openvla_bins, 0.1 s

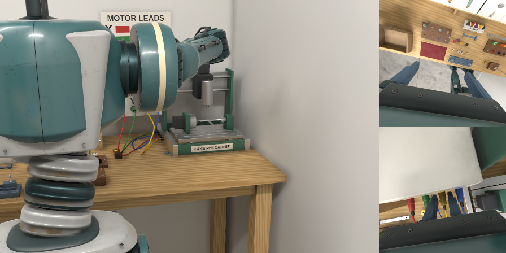R -158 -69 1516, -12 74 66, 97 -6 25, 24. L -759 -214 1064, -1 96 28, 97 -7 25, 110. Base. Camera 499, 1 -96 -28

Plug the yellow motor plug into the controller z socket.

128 128 128 128 128 128 76 128 128 128 128 128 128 255 128 128 128
